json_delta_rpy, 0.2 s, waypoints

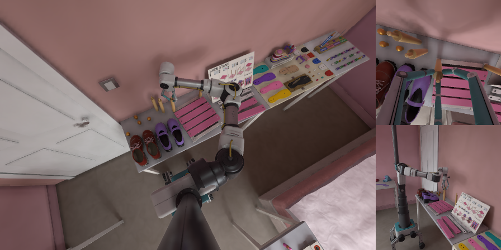R 600 -175 204, 0 1 -100, -29 -96 -1, 21, tips 0 -17 199, 14 8 198, -15 8 199. Base. Camera 40 -32 1147, 32 -16 -93, -44 -90 0

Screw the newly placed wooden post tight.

{"arm": {"position": {"x": -0.2, "y": 0.7, "z": 0.6}, "rotation": {"roll": 0.1, "pitch": 0.1, "yaw": 1.0}, "grip": 0.03, "thumb": {"thumb_x": 0.0, "thumb_y": 6.0, "thumb_z": -2.0}, "index": {"index_x": -8.0, "index_y": -4.0, "index_z": -3.0}, "middle": {"middle_x": 7.0, "middle_y": -5.0, "middle_z": -3.0}}, "base": {"forward": 0.0, "left": -0.1, "turn_left": 0.0}}
